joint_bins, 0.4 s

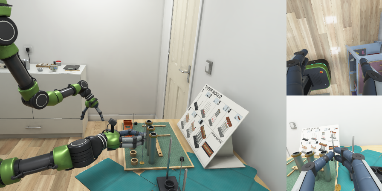R joints -6 -1 102 78 -40 15, 669 -91 990, 100 9 0, 9 -100 0, 0, tips 0 -9 146, 12 8 148, -12 8 147. L joints 54 16 77 38 -79 107, 441 594 749, 1 0 -100, 96 -28 1, 126, tips 0 75 145, 12 -74 147, -12 -74 147. Torso joints 600. Base. Camera 532 -807 1407, 17 93 -33, 98 -17 5

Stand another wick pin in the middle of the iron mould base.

163 135 121 135 108 125 0 128 128 128 128 128 128 128 128 128 128 128 128 128 128 128 255 128 128 128 128 128 128 128 128 128 128 128 128 128
